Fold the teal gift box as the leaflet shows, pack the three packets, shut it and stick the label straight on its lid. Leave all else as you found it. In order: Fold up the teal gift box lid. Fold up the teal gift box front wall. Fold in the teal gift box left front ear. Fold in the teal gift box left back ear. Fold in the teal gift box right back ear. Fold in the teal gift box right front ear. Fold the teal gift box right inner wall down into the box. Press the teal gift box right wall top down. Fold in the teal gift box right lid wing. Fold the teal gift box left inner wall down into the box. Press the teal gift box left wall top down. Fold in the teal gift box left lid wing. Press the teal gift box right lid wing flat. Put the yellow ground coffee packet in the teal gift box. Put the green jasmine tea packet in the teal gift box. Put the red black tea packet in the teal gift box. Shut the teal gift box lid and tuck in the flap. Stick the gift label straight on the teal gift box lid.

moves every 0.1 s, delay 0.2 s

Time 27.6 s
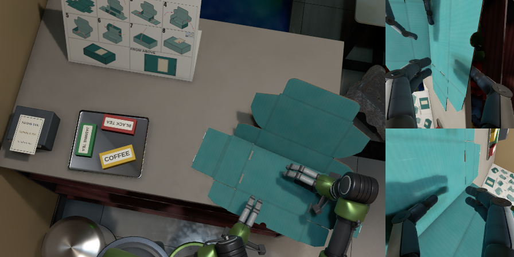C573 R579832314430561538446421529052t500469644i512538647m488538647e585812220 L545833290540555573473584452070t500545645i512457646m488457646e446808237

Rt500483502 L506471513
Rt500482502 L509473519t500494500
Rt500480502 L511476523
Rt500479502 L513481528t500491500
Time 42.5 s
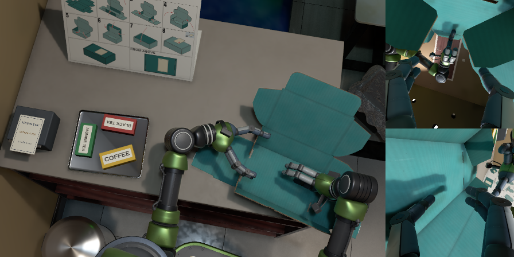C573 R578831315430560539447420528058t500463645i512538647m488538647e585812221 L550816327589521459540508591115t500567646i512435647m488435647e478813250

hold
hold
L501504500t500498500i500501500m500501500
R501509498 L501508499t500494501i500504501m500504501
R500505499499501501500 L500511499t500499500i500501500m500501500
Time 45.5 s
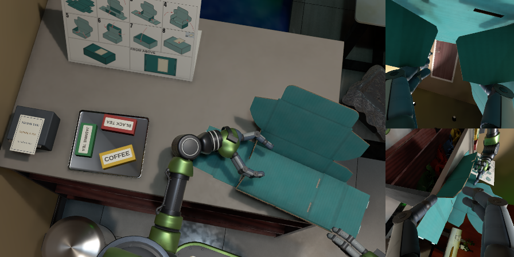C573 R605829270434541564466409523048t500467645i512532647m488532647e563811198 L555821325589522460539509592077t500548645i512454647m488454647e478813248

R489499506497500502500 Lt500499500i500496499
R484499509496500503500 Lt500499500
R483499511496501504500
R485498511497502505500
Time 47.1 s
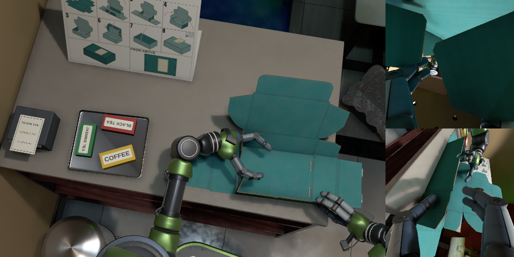C573 R596824295427535558476406526048t500467645i512532647m488532647e578813205 L554823325589521460539508592076t500546645i512452647m488454647e478813247

R467504498499492501500
R472505493499493501500 Li500501500
R479504490499495501500 Li500501500
R485503491499496501500 Li500501500
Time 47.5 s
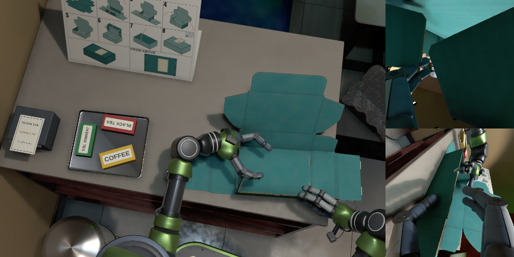C573 R583825298420535549475407526048t500467645i512532647m488532647e579813205 L554823325589521460539508592075t500546645i512454647m488454647e478813247

R490502493 Li500501500
R495501496
Li500501500
hold
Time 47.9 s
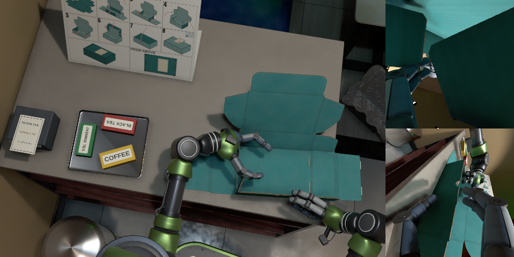C573 R577826295417534545475407525048t500467645i512532647m488532647e578813202 L554823325589521460539508592074t500546645i512455647m488454647e478813247

R500500499
hold
R500500498 L500499499
R503498494501501499500 L500496499
R508497489502502499500t500503500i500498500m500498500 L501491499
R522496484506505497500t500505499i500496499m500496499 L502486499
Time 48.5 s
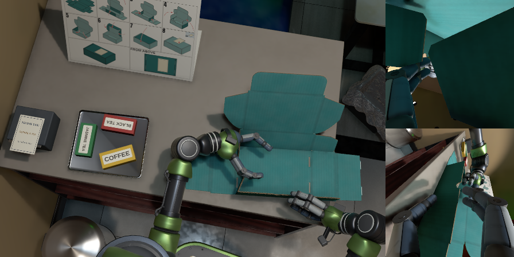C573 R577826294417534544475407525048t500467645i512532647m488532647e578813202 L554823325589521460539508592074t500546645i512455647m488454647e478813247

R535495482509508496500t500502500i500498500m500498500 L503483499499500502500t500495501i500504500m500504500
R549497483511511493500t500506499i500495499m500495499 L504486499494502510500t500487501i500512500m500512500
R558499485511511491500t500499500i500500501m500500501 L506491500488504520500i500512500m500512500
R562502491509508490500i500501500 L507496501482503526500t500488500i500512500m500512500
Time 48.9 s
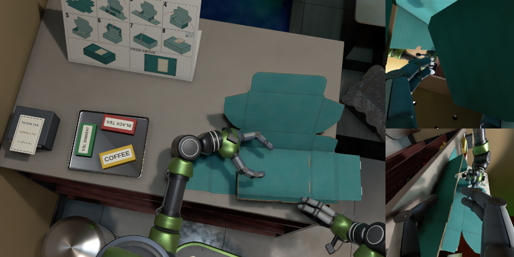C573 R585825290421533552473406520042t500470645i512529646m488529646e575813199 L555819325589522460539509592070t500544645i512457647m488456647e478813247

R561503497506504490500t500497501m500502500 L508499501478499529500t500497499i500502500m500502500
R554504506504498492500t500499501i500501500 L508502500477494529500t500489498i500508499m500508499
R546503515503494493500 L509503499478490529500t500499500i500501500m500501500
R538502527503488495500 L509504498480486528500t500490498i500508499m500508499
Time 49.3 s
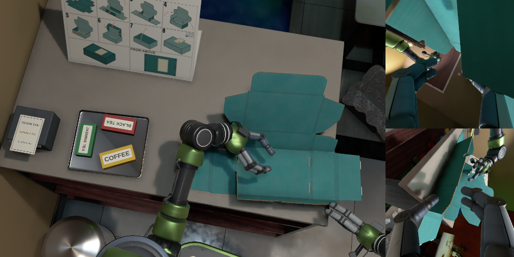C573 R606825288430536562465407513043t500469645i512529647m488529647e574813202 L557818325579537452534539586047t500532645i512468647m488467647e481813256

R532500540503484496500 L510505497482483527500t500502500i500501500m500502500
R527499552502480497500 L509506497484479526500t500502500
R523498560500479498500 L509507497486476525500t500504501
R518497565498480499500 L508508496488473523500
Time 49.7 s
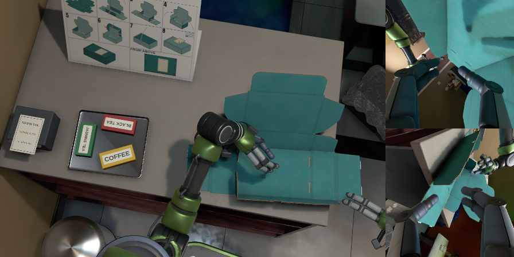C573 R619826297423537552459409504043t500469646i512530647m488530646e588813214 L560820324573550454503565576036t500526644i512473646m488472646e485811263

R515497567496482499500 L507509495490470520500
R511498567494486499500 L505510495491468518500
R509500564493491499500 L504512495492467517500
R506505555492497499500 L504513495493467515500
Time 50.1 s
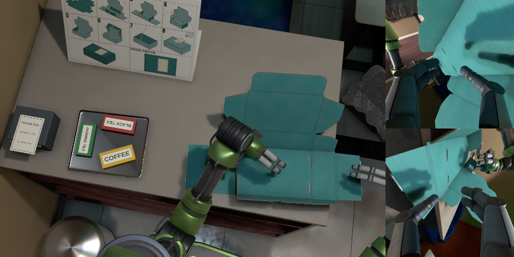C573 R625826319414539532458409496043t500469646i512530647m488530646e607806235 L563823323571564469463571560040t500529645i512472646m488472646e488811264

R504510544491501500500 L503514495495468513500
R502514530491504502500 L502512496497474509500
R501514518491505503500 L500509497499480505500
R500510508
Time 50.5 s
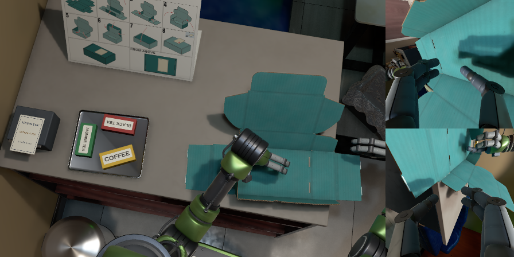C573 R628828337412541523458409503043t500469646i512530647m488530646e617793254 L565828322566574490432565535040t500529645i512472646m488472646e490811261

L499502499500495501500
hold
R499499500
hold
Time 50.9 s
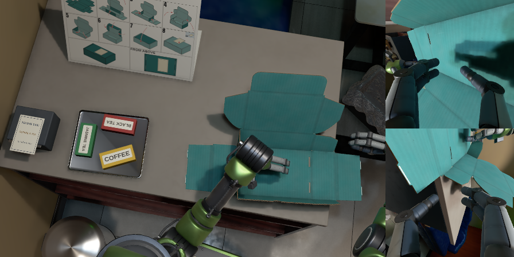C573 R628832341412541524461409511043t500469646i512530647m488530646e619789259 L565830322565576499426563525040t500529645i512472646m488472646e490811259

hold
hold
L499499499
L498498498
R499498499
L498499499
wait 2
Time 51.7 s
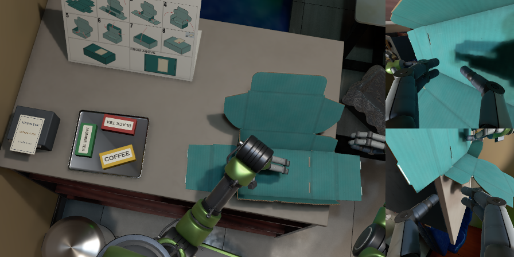C573 R628832341412541524461409511043t500469646i512530647m488530646e619789259 L565830322565576499426563525040t500529645i512472646m488472646e490811259

hold
R499503497 L499505499499500501500
R499506495 L499509499497500503500
R498506493 L499512499497500503500
R498504492 L500511500497500503500
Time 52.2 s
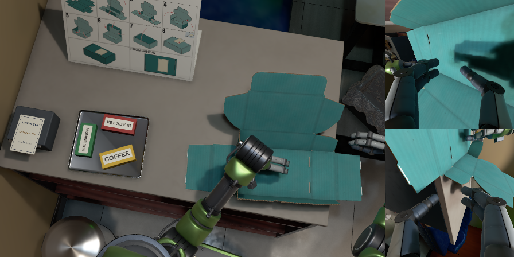C573 R628832341412541524461409511043t500469646i512530647m488530646e619789259 L565831322564577498426563524040t500529645i512472646m488472646e490811259

R498502491 L500509500
R499500490500501500500
R500499488500502500500 L500504498500501500500
R502499486500504500500 L501503497500503500500t500504501
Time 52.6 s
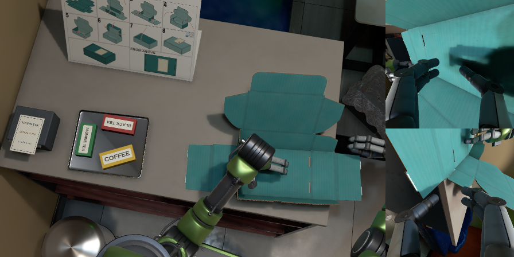C573 R628834338412541524461409511043t500469646i512530647m488530646e618790257 L565834322562579496424561522037t500527645i512472646m488472646e491811260

R504500480500506500500 L502503496500506500500t500505502
R505499475500508500500 L503502495500509500500t500506502
R506500471500509500500 L504502494500510500500t500507502
R505499470500510500500 L504502494500510500500t500509502
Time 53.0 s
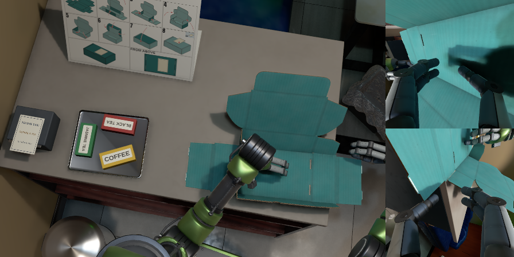C573 R629834332414541530461409513043t500469646i512530647m488530646e616796250 L565834321561579492425561527035t500525644i512472646m488472646e491811260

R505499470500510500500 L504502494500510499500t500509502
R504499470500510501500 L504502494500511499500t500510502
R503500470500510501500 L504503493500511499500t500511502
R502500469499510500500 L504503493500511500500
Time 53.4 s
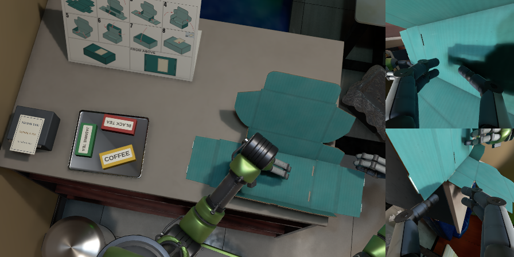C573 R631834322418541540463409517043t500470646i512530647m488530646e612802240 L567834319560579485429561536036t500525645i512472646m488472646e492811261

R502500469500511500500t500499499 L504503493500510500500t500512502
R501499470500510500500 L503503494500510500500t500512503
R501499476500508501500 L503503495500508500500t500513503
R501499483500506500500 L502504496499507500500
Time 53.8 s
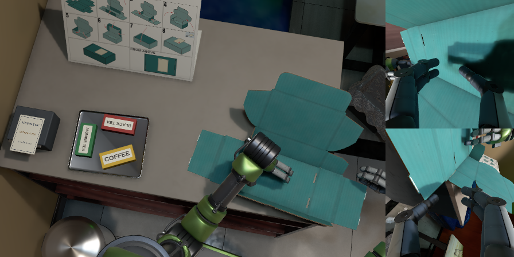C573 R632834313423541549465409521043t500469645i512530647m488530646e608806233 L568834317558579479433560543037t500526645i512472646m488472646e493810262

R502499494 L501506497t500513502
R502498504500501500500 L501509498t500513502
R500496513502498501500t500500501 L500511498
R496493520504494503500 L501512498500500499500t500514502
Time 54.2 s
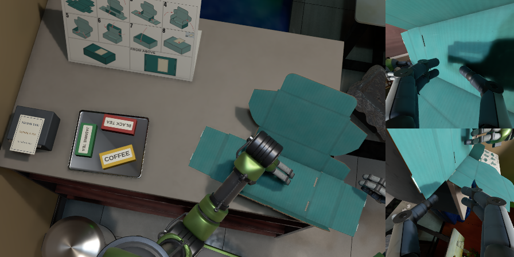C573 R633834309426541554467409524044t500469645i512530647m488530646e604809227 L568834317556579475436560548038t500527645i512472646m488472646e494810263

R489491526508489508500 Lt500515503
R483491529510485512500t500501500 Lt500517503
R484493525509486510500 Lt500518503
R488495517506491506500 Lt500520503
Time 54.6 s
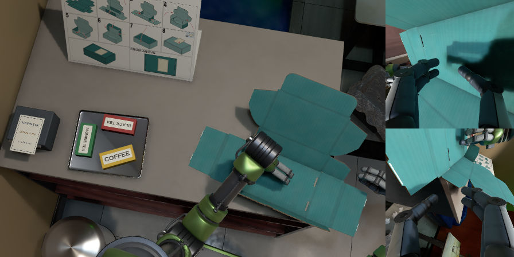C573 R631831315420534550470406516044t500469646i512530647m488530646e607807231 L568834317556579475436560548035t500525644i512472646m488472646e494810263

R493497509503496502500 Lt500521504
R496499503 Lt500522504
Lt500523504
Lt500524504
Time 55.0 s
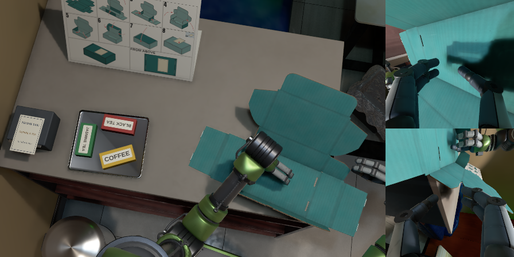C573 R627830321413524543476403506043t500469645i512530647m488530646e611804237 L568834317555579475436560548035t500524644i512472646m488472646e494810263

hold
Lt500525503
Lt500526503
hold
R501500501 Lt500527503
Lt500528503
hold
Lt500528502
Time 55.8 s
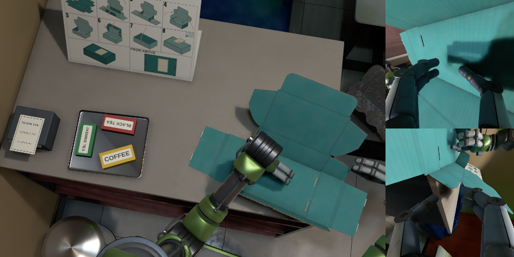C573 R627830321413524543476403506043t500469645i512530647m488530646e610804237 L568834317555579475436560548036t500526645i512472646m488472646e494810263

Lt500528502
Lt500529502
hold
R495500504
R486500510500499500500 L501512498t500530501
R480500511
R479500505500499500500 Lt500531501
R483498494
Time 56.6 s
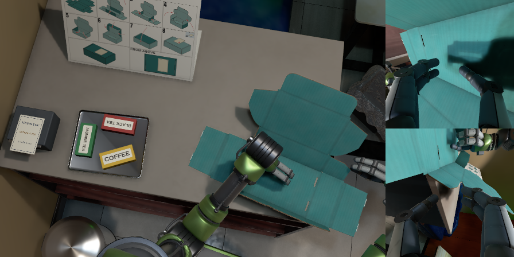C573 R624830323413524542476403506043t500469645i512530647m488530646e609804238 L568834317555579475436560548038t500527645i512472646m488472646e494810263

R488495484
R488490477
R484485474500502500500
R475483475500504499500
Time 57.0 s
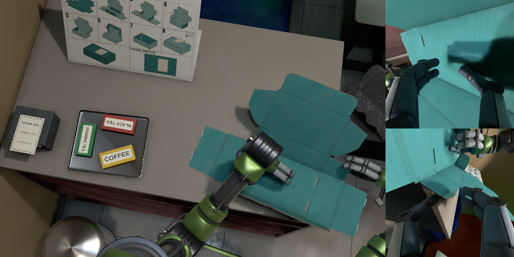C573 R619829322413524542476403506043t500469645i512530647m488530646e606806236 L568834317556579475436560548038t500527645i512472646m488472646e494810263

R467484478499506499500 Lt500531501
R460487485499507499500
R457491492499508499500
R456496502498507497500
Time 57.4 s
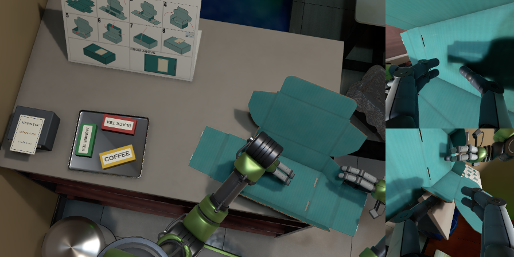C573 R612824313415526546475403507043t500469645i512530647m488530646e599810227 L568834316556579475436560548038t500527645i512472646m488472646e494810263

R458501510497505495500
R462506518496503492500 Lt500531501
R468510523496502491500
R475512525496501491500
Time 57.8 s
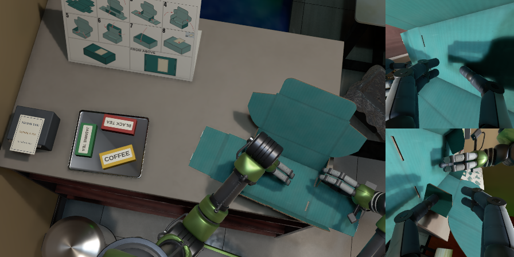C573 R598822312420530552472405512043t500469645i512530647m488530646e589812219 L568834316556579475436560548038t500528645i512472646m488472646e494810263

R482513524496500492500
R489512520497500493500
R494510516498500495500
R497507511499500497500
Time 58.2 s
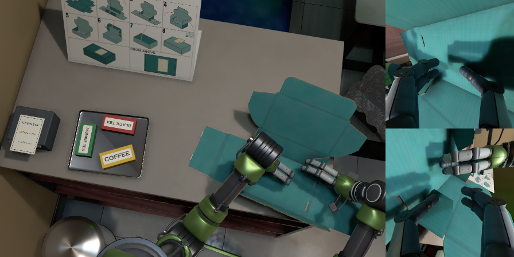C573 R589826320424540551462409516043t500470645i512530647m488530646e588812221 L568834316556579475436560548038t500528645i512472646m488472646e494810263

R499504506499500498500t500499500
hold
hold
hold
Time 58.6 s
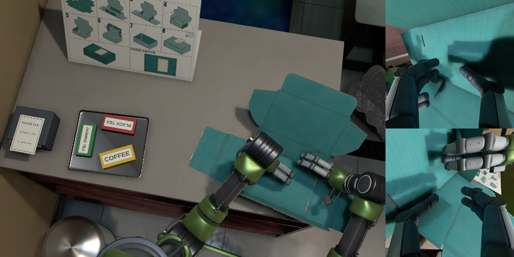C573 R587829324426545550458411518043t500470645i512530647m488530646e588812223 L568834316556579475436560548038t500528645i512472646m488472646e494810263

R502496494501500503500
R506491486502500505500t500499501
R514486476504500509500
R523484470505500511500
